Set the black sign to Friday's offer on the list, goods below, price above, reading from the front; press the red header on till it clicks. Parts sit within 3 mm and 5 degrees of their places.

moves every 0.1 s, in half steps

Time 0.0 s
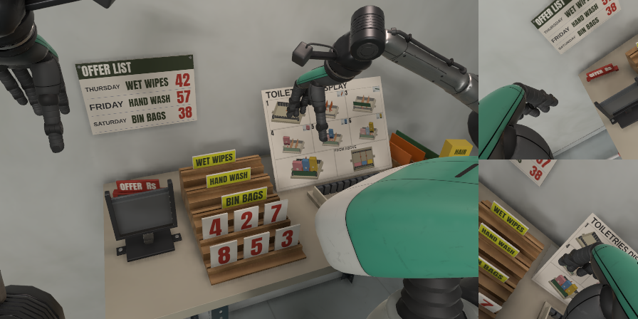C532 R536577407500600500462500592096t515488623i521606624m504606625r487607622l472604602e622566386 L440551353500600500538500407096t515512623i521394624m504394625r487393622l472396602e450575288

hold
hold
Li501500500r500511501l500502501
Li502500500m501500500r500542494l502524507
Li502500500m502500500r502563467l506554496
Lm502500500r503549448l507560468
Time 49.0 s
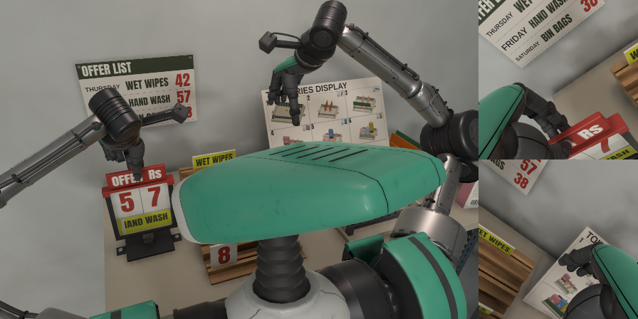C532 R526577424500600499467501595096t515488623i521606624m504606625r487607622l472604602e604576389 L448600395499600509537509407003t515462625i524445626m506444625r490457556l478458551e398588317

L500510500
L500512500
L500516500i498509497
L500520500
L500524500
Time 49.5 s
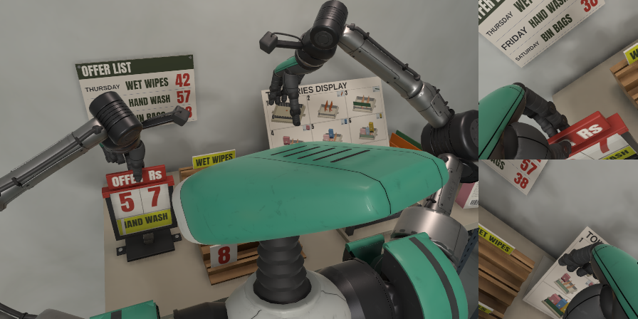C532 R527577423500600500467501595096t515488623i521606624m504606625r487607622l472604602e604576389 L448601395499599510537510408003t515462624i524445626m506443625r490457556l478458551e397589317

L500526500
L498498502
L498496502
hold
Lt501486495i498507497
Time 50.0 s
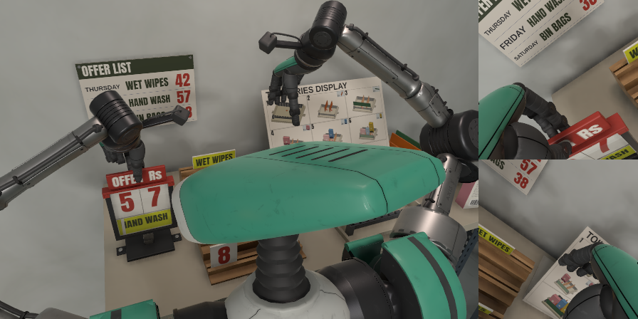C532 R526577424500600499467501595096t515488623i521606624m504606625r487607622l472604602e604576389 L448601396499600509537509407003t515463624i524445626m506444625r490457556l478458551e398589317

hold
hold
L500494498
L500490498
hold
hold
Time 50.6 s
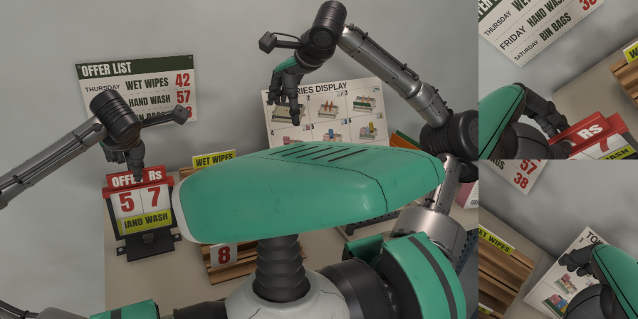C532 R526577424500600499467501595096t515488623i521606624m504606625r487607622l472604602e604576389 L448600395499600509537509407003t515462624i524445626m506443625r490457556l478458551e398589317

hold
Lt501493498i499504499m500503499
L500490500t500501500i500501500m500501500
Li500499500m500499500
L500492498t500501500i500498500m500498500
Lt500501500i500497500m500497500
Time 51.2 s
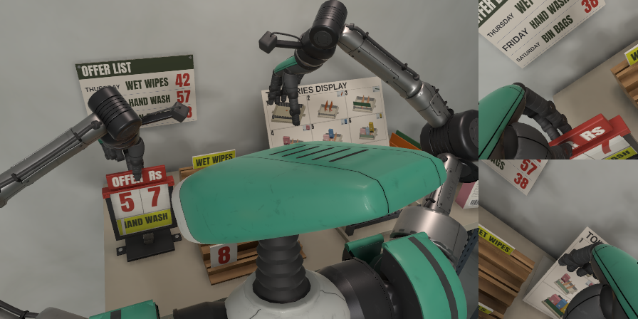C532 R526577424500600500467501595096t515488623i521606624m504606625r487607622l472604602e604576389 L448599395499600509537509408007t515465625i524443626m506442626r490457556l478458551e398588317

L500494500t500502500i500497500m500497500
L502474500t500508500i500491500m500492500r500500503l501502502
L503452494t500512500i500487500m500487500r500501504l501502503
L514442466m500491500r500502507l500502505
L524446435i500495499l500501504e508474481
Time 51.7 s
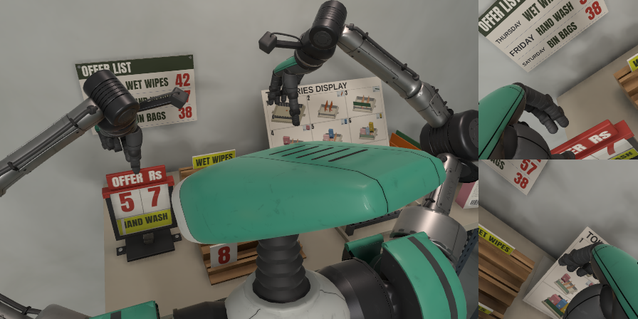C532 R526577424500600499467501595096t515488623i521606624m504606625r487607622l472604602e604576389 L449591393499600509537509407031t514476625i524430626m506429626r490459560l478461555e399585318

L533458409r500499503e504476469
L534468401r500500502l501500502e502482468
L535478405r500500502e503486471
L530482416l501500502e505486475
L524486437t501500500r500501501
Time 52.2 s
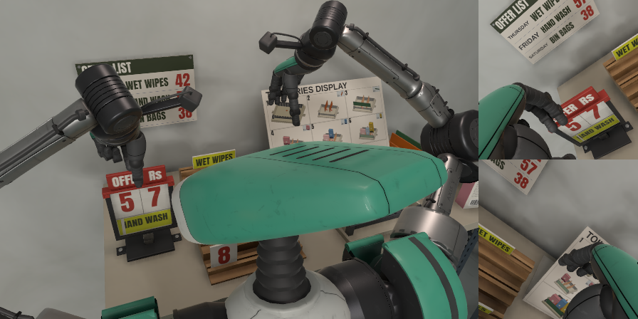C532 R526577424500600499467501595096t515488623i521606624m504606625r487607622l472604602e604576389 L457583371498600510537510408034t514478625i524429625m506429626r490459565l479461558e400581311

L517488456498500498500r500501501l500500501
L509494477
L503498492
hold
hold
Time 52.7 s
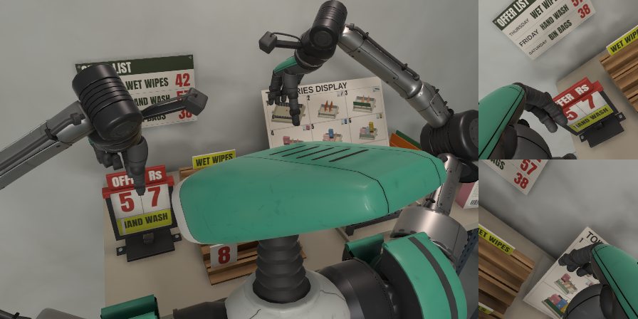C532 R526577424500600499467501595096t515488623i521606624m504606625r487607622l472604602e604576389 L459582365499600509537509408034t515478625i524429625m506429626r490460566l478461559e401580309

hold
hold
hold
hold
hold
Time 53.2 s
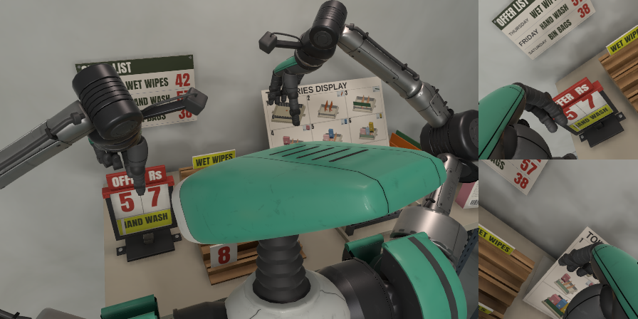C532 R526577424500600499467501595096t515488623i521606624m504606625r487607622l472604602e604576389 L459582365499600509537509407034t515478625i524429625m506429626r490460566l478461559e401579309

hold
hold
hold
hold
hold
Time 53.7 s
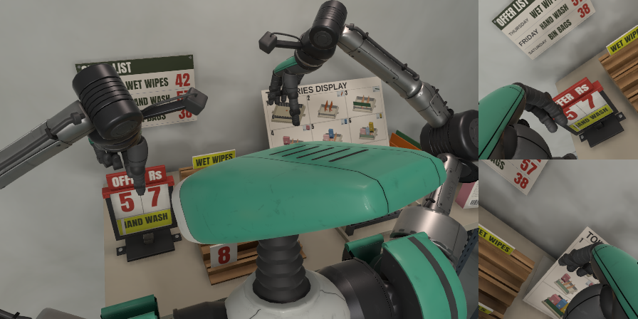C532 R526577424500600499467501595096t515488623i521606624m504606625r487607622l472604602e604576389 L459582365499600509537508407034t515478625i524429625m506429626r490460566l478461559e401579309

done
